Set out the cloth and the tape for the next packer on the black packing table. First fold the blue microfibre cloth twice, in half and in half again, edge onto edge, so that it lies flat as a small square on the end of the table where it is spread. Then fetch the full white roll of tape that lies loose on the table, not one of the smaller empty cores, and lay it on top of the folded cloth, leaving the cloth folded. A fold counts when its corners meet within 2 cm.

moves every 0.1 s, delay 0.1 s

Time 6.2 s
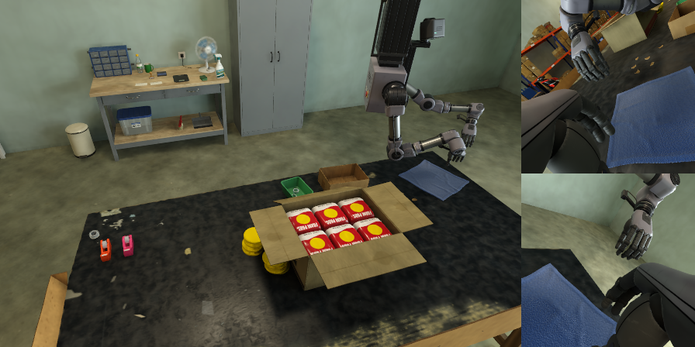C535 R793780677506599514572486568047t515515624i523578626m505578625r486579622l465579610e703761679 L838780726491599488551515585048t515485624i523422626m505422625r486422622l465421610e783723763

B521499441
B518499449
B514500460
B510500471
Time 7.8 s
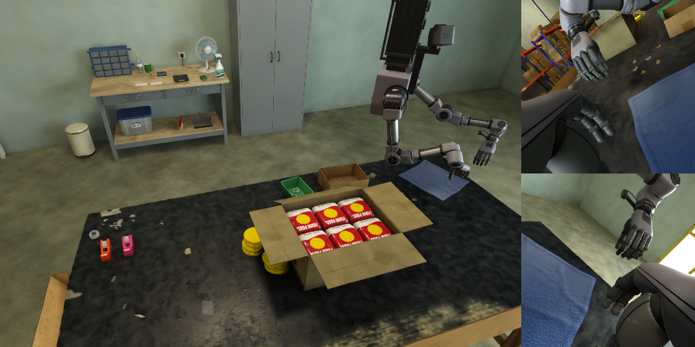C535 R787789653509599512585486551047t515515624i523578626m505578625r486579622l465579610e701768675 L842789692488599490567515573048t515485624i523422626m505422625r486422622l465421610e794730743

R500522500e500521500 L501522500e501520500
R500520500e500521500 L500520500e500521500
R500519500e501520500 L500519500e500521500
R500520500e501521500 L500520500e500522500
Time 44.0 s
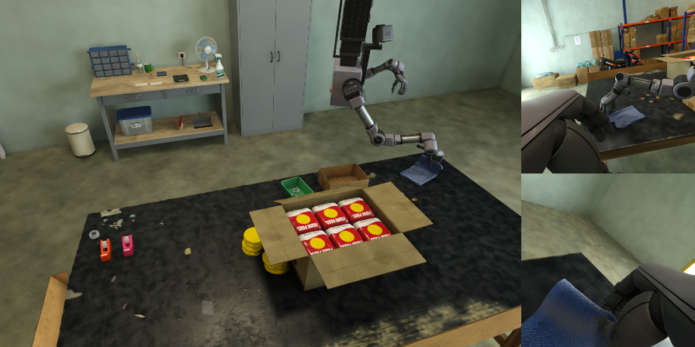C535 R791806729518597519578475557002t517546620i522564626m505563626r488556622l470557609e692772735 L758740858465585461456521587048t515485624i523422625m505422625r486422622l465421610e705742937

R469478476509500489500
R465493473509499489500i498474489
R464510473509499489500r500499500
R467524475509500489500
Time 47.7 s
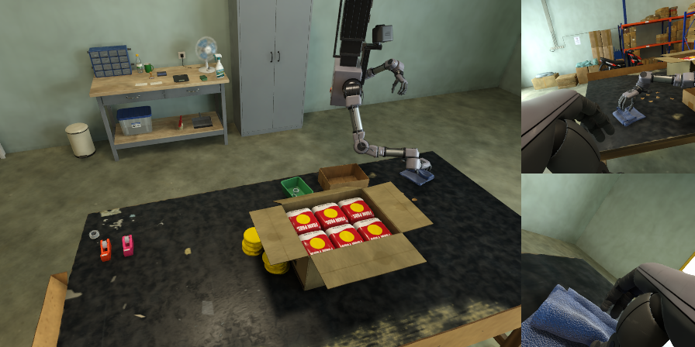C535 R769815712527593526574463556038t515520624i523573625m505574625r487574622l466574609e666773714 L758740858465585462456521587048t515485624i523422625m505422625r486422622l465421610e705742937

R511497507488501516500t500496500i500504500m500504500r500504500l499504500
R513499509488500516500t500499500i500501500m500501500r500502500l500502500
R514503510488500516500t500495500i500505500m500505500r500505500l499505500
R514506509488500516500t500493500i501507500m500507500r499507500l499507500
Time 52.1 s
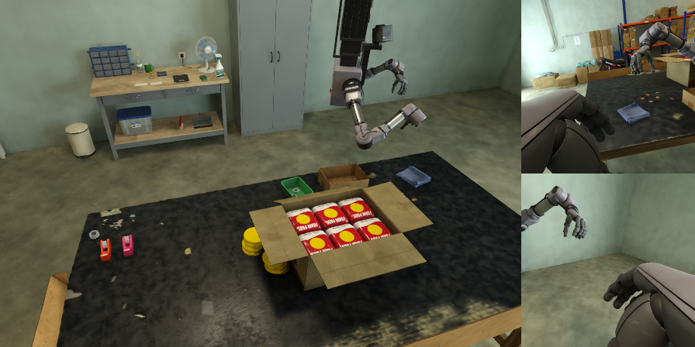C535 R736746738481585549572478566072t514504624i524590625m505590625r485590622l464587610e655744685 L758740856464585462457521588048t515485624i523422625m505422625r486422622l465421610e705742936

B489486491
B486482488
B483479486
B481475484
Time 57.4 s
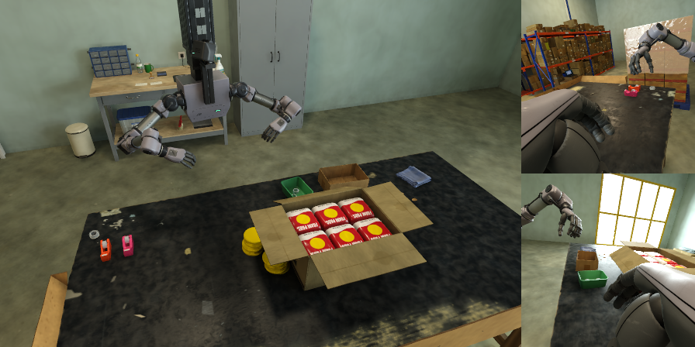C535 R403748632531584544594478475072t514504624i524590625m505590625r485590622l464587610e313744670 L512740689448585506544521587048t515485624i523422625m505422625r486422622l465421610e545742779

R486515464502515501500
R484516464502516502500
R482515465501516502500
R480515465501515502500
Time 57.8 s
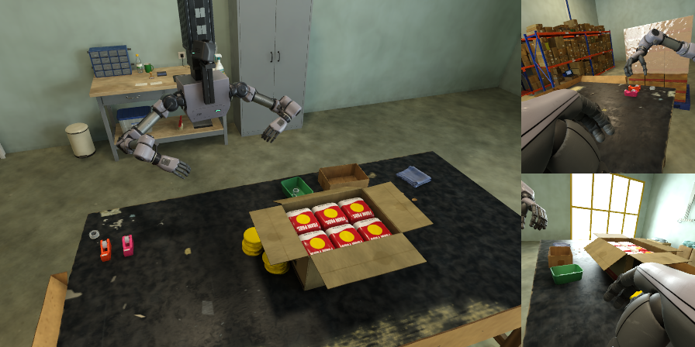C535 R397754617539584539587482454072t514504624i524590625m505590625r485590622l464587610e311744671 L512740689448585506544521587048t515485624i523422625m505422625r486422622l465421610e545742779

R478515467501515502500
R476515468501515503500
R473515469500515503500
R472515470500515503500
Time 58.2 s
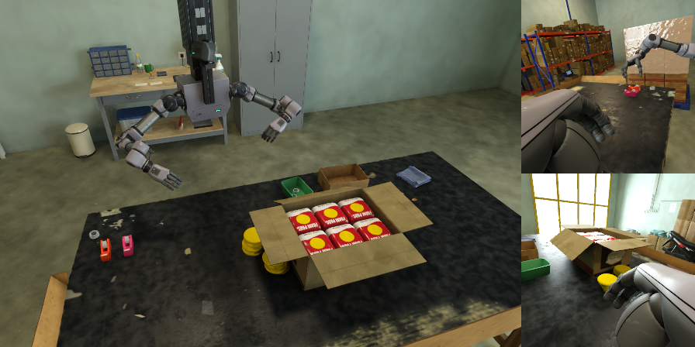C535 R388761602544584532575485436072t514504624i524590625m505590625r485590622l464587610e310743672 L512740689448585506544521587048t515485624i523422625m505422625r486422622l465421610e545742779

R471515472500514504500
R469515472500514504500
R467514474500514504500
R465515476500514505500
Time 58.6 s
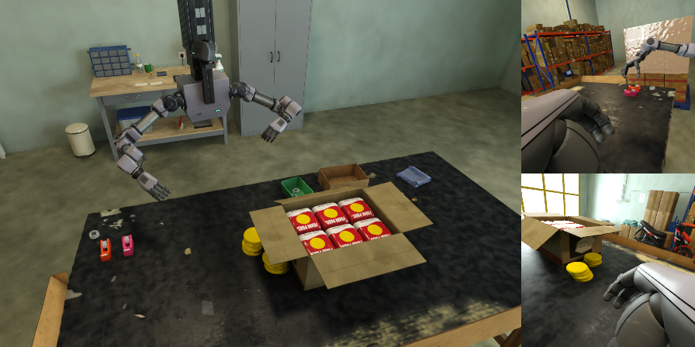C535 R375767590545586523561489422072t514504624i524590625m505590625r485590622l464587610e308741673 L512740689448585506544521587048t515485624i523422625m505422625r486422622l465421610e545742779

R464515478500514505500
R462516479500514505500
R460515481500514506500
R459515483499513506500
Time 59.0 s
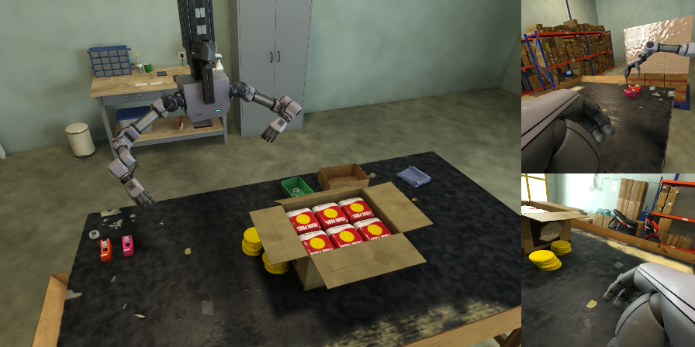C535 R359773580543589514544493411072t514504624i524590625m505590625r485590622l464587610e306739674 L512740689448585506544521587048t515485624i523422625m505422625r486422622l465421610e545742779

R460515486499512506500
R458516488500512506500
R456515489499512507500
R455515490499512508500
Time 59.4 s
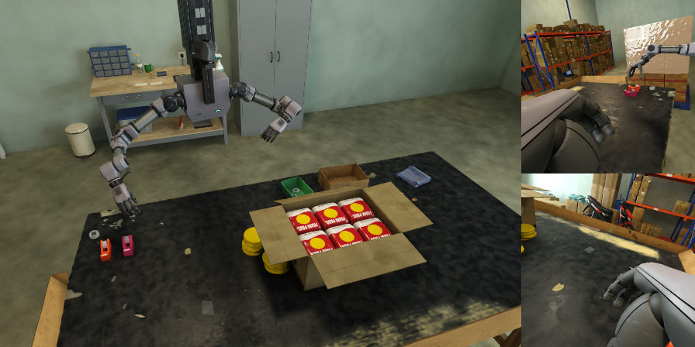C535 R342780574537593507528496404072t514504624i524590625m505590625r485590622l464587610e304737675 L512740689448585506544521587048t515485624i523422625m505422625r486422622l465421610e545742779

R455516493499512508500
R455516495499511507500
R453517497499511508500
R454516498499510508500
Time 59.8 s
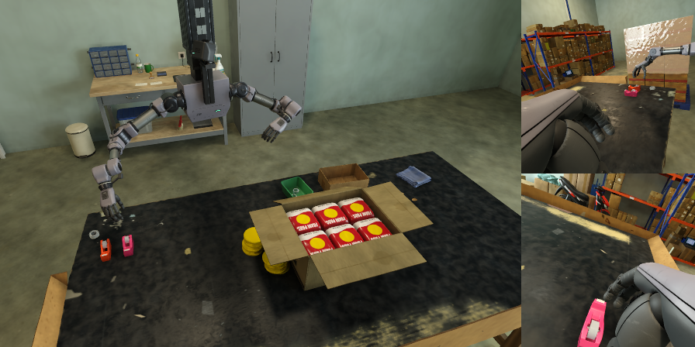C535 R322787571528596500512496401072t514504624i524590625m505590625r485590622l464587610e302736677 L512740689448585506544521587048t515485624i523422625m505422625r486422622l465421610e545742779

R453517501500510508500
R453517502500510508500
R453518504499510509500
R454519506499509509500
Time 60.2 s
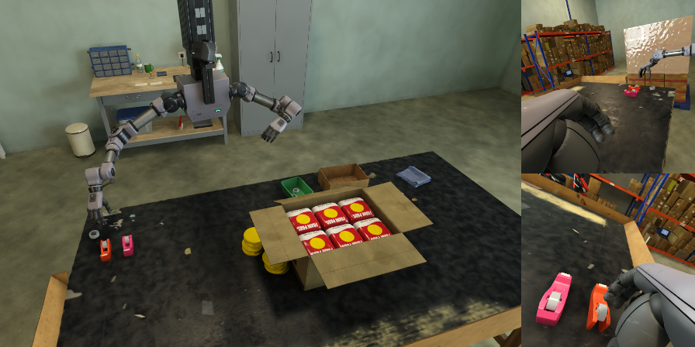C535 R302794571516599496498497400072t514504624i524590625m505590625r485590622l464587610e302736678 L512740689448585506544521587048t515485624i523422625m505422625r486422622l465421610e545742779

R453520508500509509500
R454520509500508509500
R463518508500506508500
R474516506500505506500
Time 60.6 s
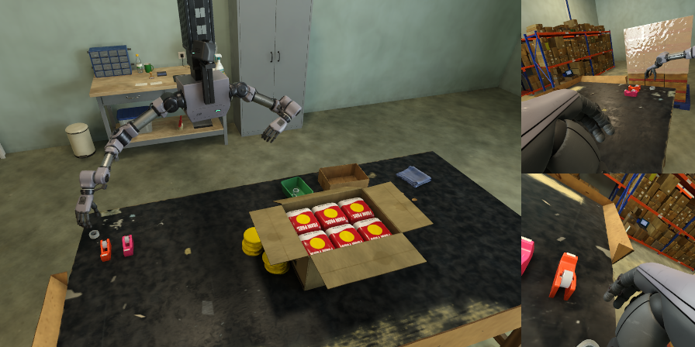C535 R282802574503600495487495401072t514504624i524590625m505590625r485590622l464587610e303739679 L512740689448585506544521587048t515485624i523422625m505422625r486422622l465421610e545742779

R486509503
R496503501
hold
hold
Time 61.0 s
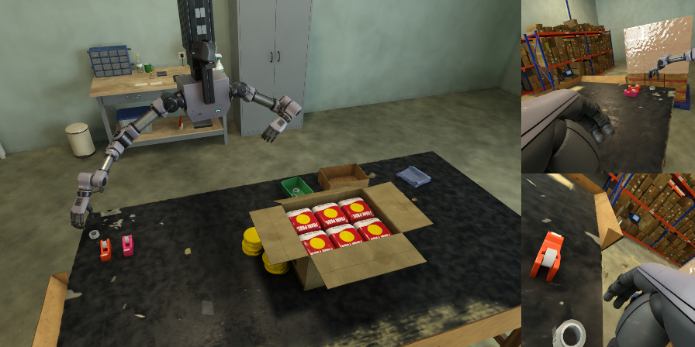C535 R276805576499600495483495402072t514504624i524590625m505590625r485590622l464587610e304741679 L512740689448585506544521587048t515485624i523422625m505422625r486422622l465421610e545742779

R500500500
hold
R502504499
R505511498
R507521498499500500500
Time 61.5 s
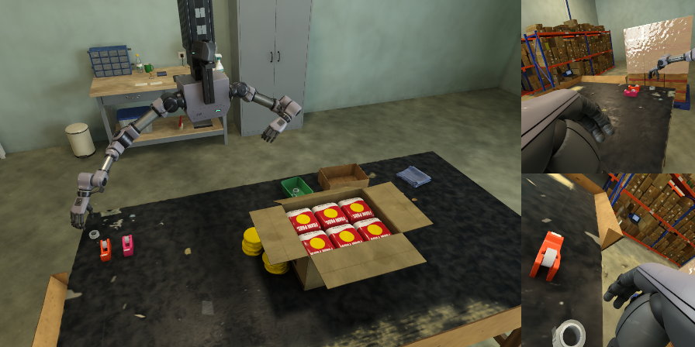C535 R277806575499600495483495402072t514504624i524590625m505590625r485590622l464587610e306743678 L512740689448585506544521587048t515485624i523422625m505422625r486422622l465421610e545742779

R508530498
R508533498
R506530498500500501500
R503524499
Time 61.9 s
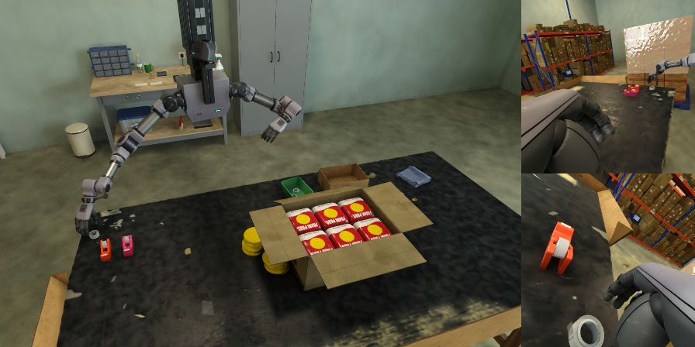C535 R280818574499600494484494402072t514504624i524590625m505590625r485590622l464587610e315750673 L512740689448585506544521587048t515485624i523422625m505422625r486422622l465421610e545742779

R501518499
R500512500
hold
hold
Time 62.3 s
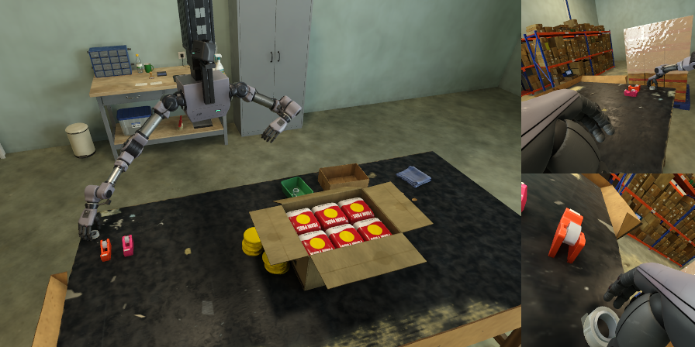C535 R281825574499600494484493402072t515503624i524590625m505590625r485590622l464587610e319751669 L512740689448585506544521587048t515485624i523422625m505422625r486422622l465421610e545742779

R500501500
hold
Rt501500500
Rt501505500i500496500m500497500r500497500l500498500
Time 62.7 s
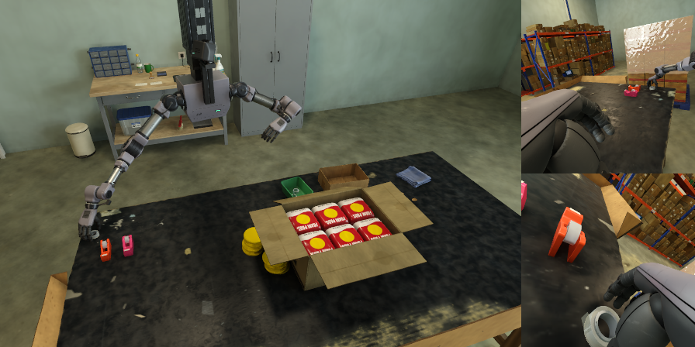C535 R280825574499600494483494402072t515503624i524590625m505590625r485590622l464587610e320751669 L512740689448585506544521587048t515485624i523422625m505422625r486422622l465421610e545742779

Rt500508500i499492500m500493500r501493500l501495500
Rt500512500i499489500m500490500r501490500l502493499
Rt500513500i499489500m500489500r501489500l501495498
Rt500512500i499489500m500489500r501489500
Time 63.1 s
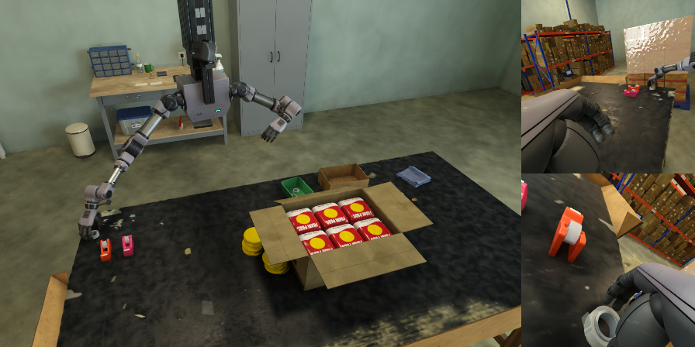C535 R281825574499600494483494402056t515510624i524581625m505582625r486582622l465578611e320751669 L512740689448585506544521587048t515485624i523422625m505422625r486422622l465421610e545742779

Rt500511500i499489500m500489500r501489500l501496499
Rt500510500i500495500m500495500r500495500l501495500
Rt501507499m500499499r500496500l501494500
Rt502524495i499490498m500495498
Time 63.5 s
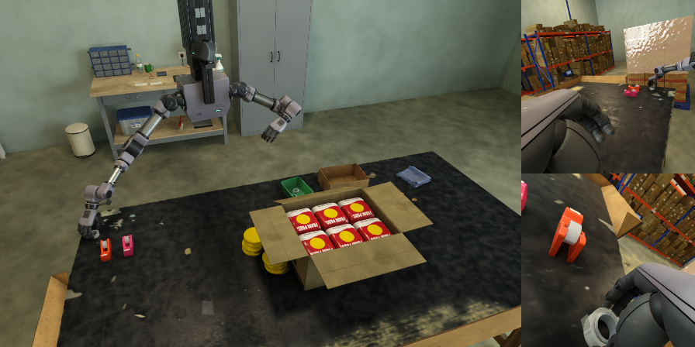C535 R281825574499600494483494402043t514516625i523574626m505574626r487571622l466573609e320751669 L512740689448585506544521587048t515485624i523422625m505422625r486422622l465421610e545742779

Rt504539487i498481494m500490496
Rt505541485i498478493m500488496
Rt505542484i498474492m500484495l500499500
Rt506540485r500497500l501497500
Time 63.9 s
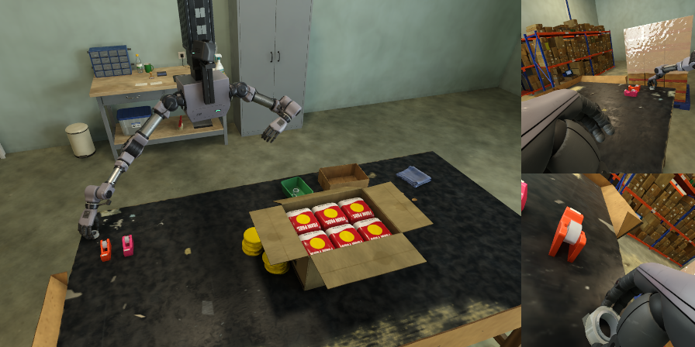C535 R281825574499600494483494402040t514520624i523575625m505576625r487570622l467571609e320751669 L512740689448585506544521587048t515485624i523422625m505422625r486422622l465421610e545742779

Rm500483495
hold
R500498500500499500500
R500494501500496499500
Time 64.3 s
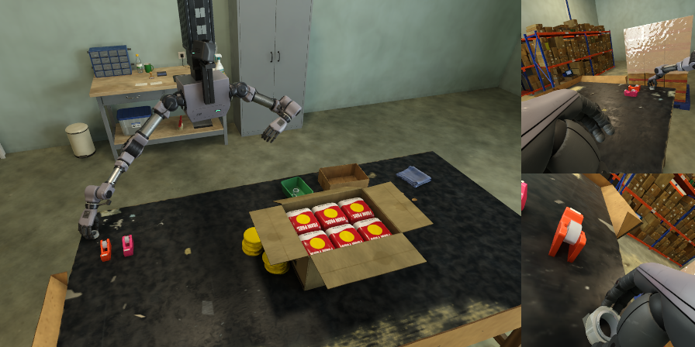C535 R281825574499600494484494402040t513520624i523574625m505576625r487567622l468568609e319751669 L512740689448585506544521587048t515485624i523422625m505422625r486422622l465421610e545742779

R501488501500493499500
R502482501501491498500
R507478503501487497500
R511475506501484497500
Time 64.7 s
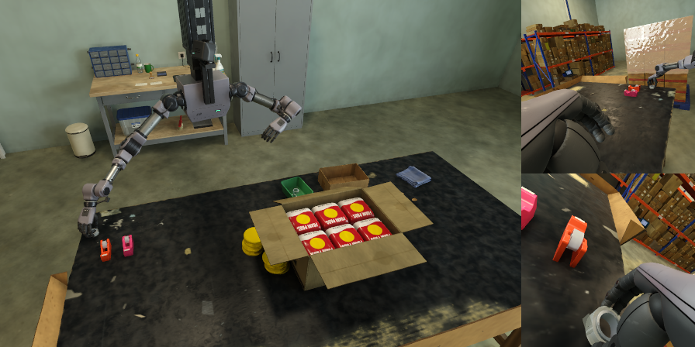C535 R282820575501600495494495400040t513520624i523574625m505576625r487567622l468568609e313747672 L512740689448585506544521587048t515485624i523422625m505422625r486422622l465421610e545742779

R516476509502482497500t508541484
R520478510502482496500
R523479511502481495500
R523481512502482496500
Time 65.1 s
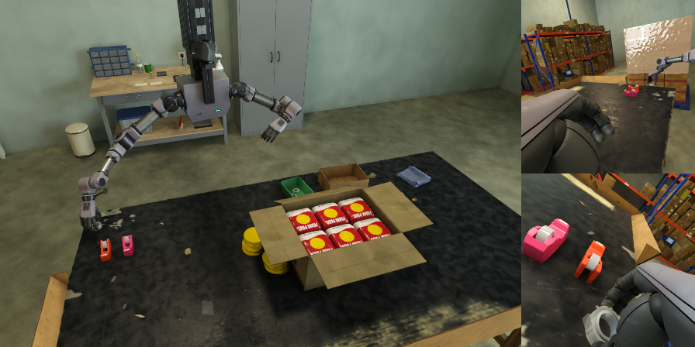C535 R289810578506600498519497402040t515520624i523574625m505576625r487567622l468568609e304740677 L512740689448585506544521587048t515485624i523422625m505422625r486422622l465421610e545742779

R524483512502482496500
R526486513502482496500
R526487513502482496500
R526488513502481496500
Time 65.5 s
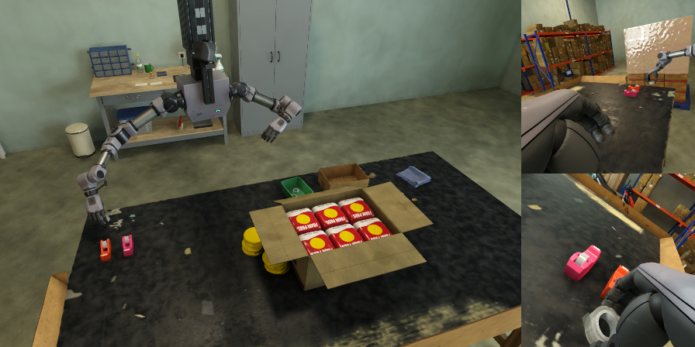C535 R300804584511599503544498410040t515520624i523574625m505576625r487567622l468568609e300733679 L512740689448585506544521587048t515485624i523422625m505422625r486422622l465421610e545742779

R527488513502481495500
R527489513502482495500
R527490513502482496500
R527491513502482496500
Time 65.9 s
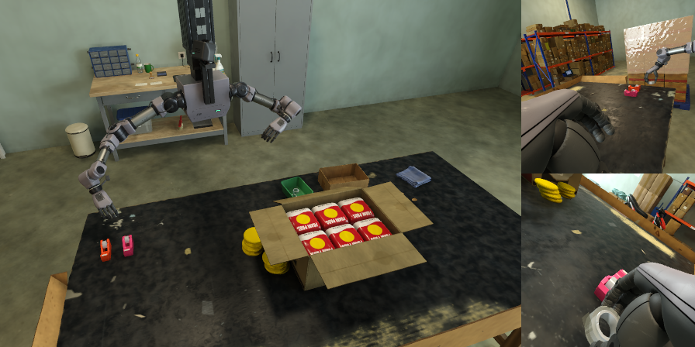C535 R311799590515598509566496425040t515520624i523574625m505576625r487567622l468568609e299730678 L512740689448585506544521587048t515485624i523422625m505422625r486422622l465421610e545742779

R528491513502481496500
R528492513502481497500
R528493513502482497500
R528493514502482496500
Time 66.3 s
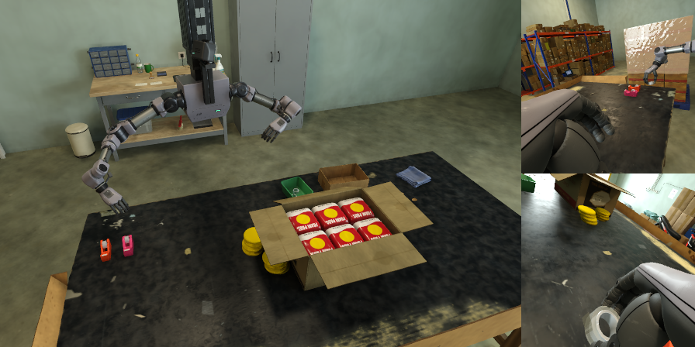C535 R323795595516598515584495446040t515520624i523574625m505576625r487567622l468568609e301732677 L512740689448585506544521587048t515485624i523422625m505422625r486422622l465421610e545742779

R527493513502482496500
R528494513502482496500
R528495513502482496500t505541484
R529495514503482496500
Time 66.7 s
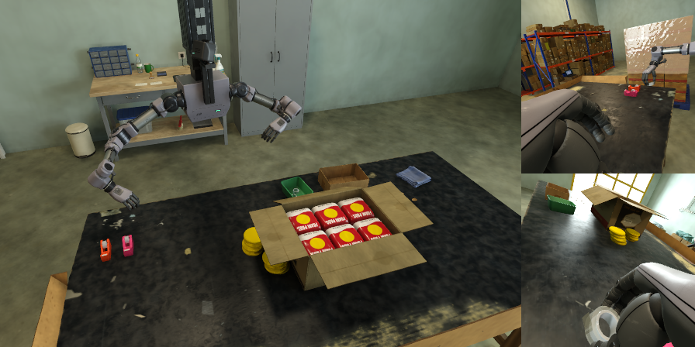C535 R334793601516596522595491469040t515520624i523574625m505576625r487567622l468568609e305737674 L512740689448585506544521587048t515485624i523422625m505422625r486422622l465421610e545742779

R528495514502485497500
R528494514501489498500
R528495514501493499500
R529495514
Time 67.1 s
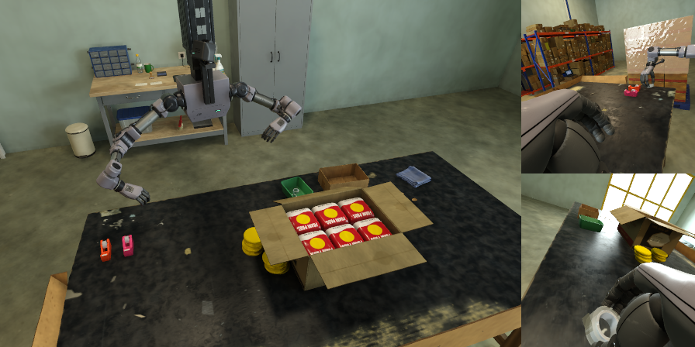C535 R346790607515595527599488488040t514520624i523574625m505576625r487567622l468568609e307741674 L512740689448585506544521587048t515485624i523422625m505422625r486422622l465421610e545742779

R528496514
R528496515
R528496514
R528496514
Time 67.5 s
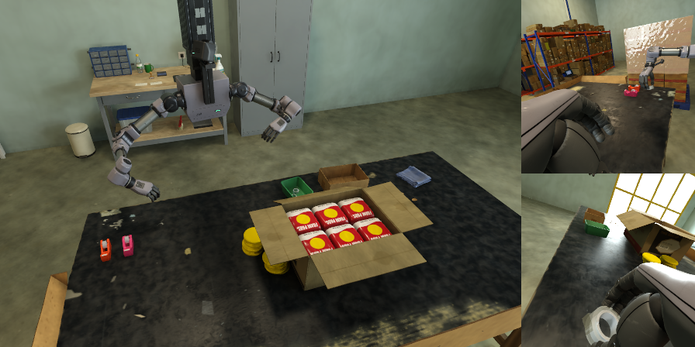C535 R359789614514595528599488490040t514520624i523574625m505576625r487567622l468568609e305740677 L512740689448585506544521587048t515485624i523422625m505422625r486422622l465421610e545742779

R528496514
R528496514
R528496514
R528497514
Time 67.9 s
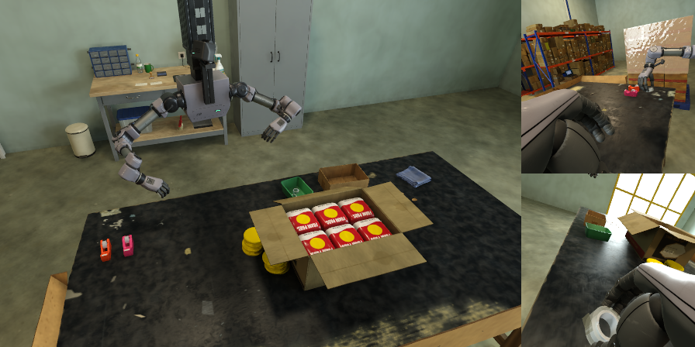C535 R370787620514595528599488489040t514520624i523574625m505576625r487567622l468568609e305742679 L512740689448585506544521587048t515485624i523422625m505422625r486422622l465421610e545742779

R528497514
R528497514
R529497514
R529497514
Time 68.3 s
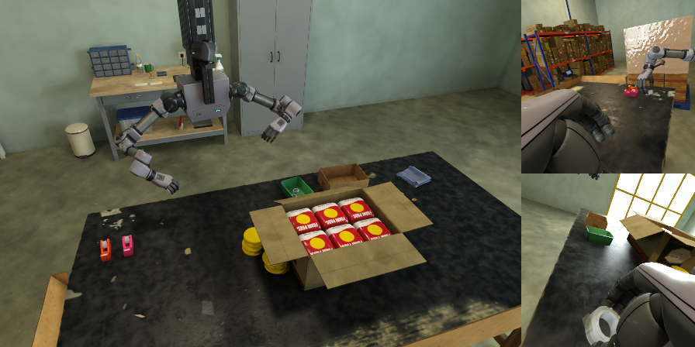C535 R382786626514595528599488489040t514520624i523574625m505576625r487567622l468568609e308749681 L512740689448585506544521587048t515485624i523422625m505422625r486422622l465421610e545742779

R529497514
R528498514
R528498514
R529497515
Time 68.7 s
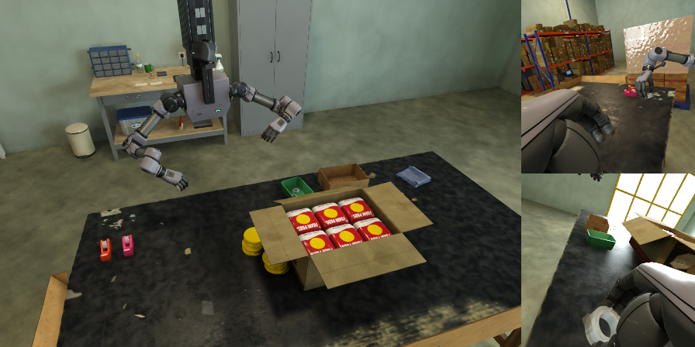C535 R394785632515595528599488489040t514520624i523574625m505576625r487567622l468568609e317760683 L512740689448585506544521587048t515485624i523422625m505422625r486422622l465421610e545742779

R525498513
R520499510
R512499506
R506499503
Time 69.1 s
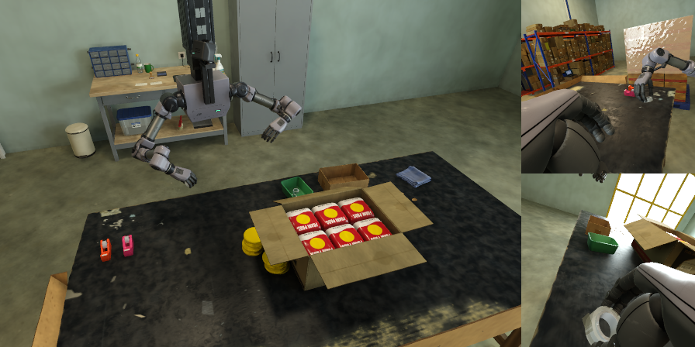C535 R404784637515595528599488489040t514520624i523574625m505576625r487567622l468568609e327769685 L512740689448585506544521587048t515485624i523422625m505422625r486422622l465421610e545742779

hold
hold
hold
B501501500
B502504502
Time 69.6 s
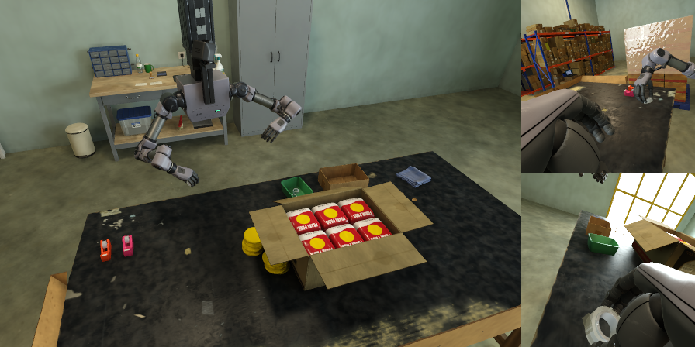C535 R404784637515595528599488489040t514520624i523574625m505576625r487567622l468568609e328769685 L512740689448585506544521587048t515485624i523422625m505422625r486422622l465421610e545742779

B504509504
B507515506
R501500500 B509519508
B511524510
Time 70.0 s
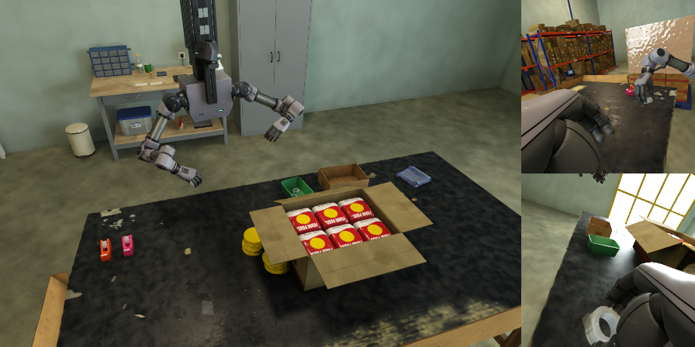C535 R412784637514595528599488491040t514520624i523574625m505576625r487567622l468568609e335769684 L519740691448585505543521588048t515485624i523422625m505422625r486422622l465421610e551742781

B513528512
B516533514
B518537516
B519541518
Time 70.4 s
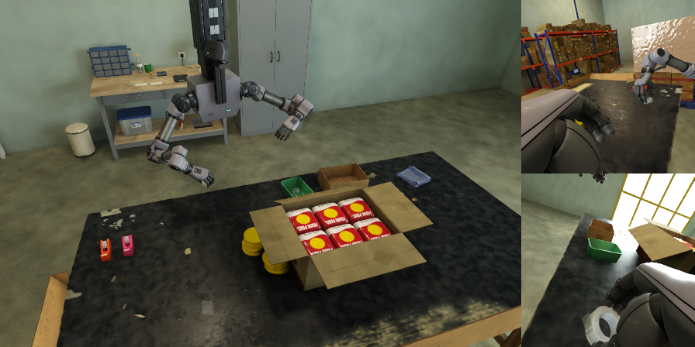C535 R432784637513595529599488495040t514520624i523574625m505576625r487567622l468568609e352769681 L537740695448585503539521589048t515485624i523422625m505422625r486422622l465421610e565742787

B521545519
B523549521
B525553522
B526556524
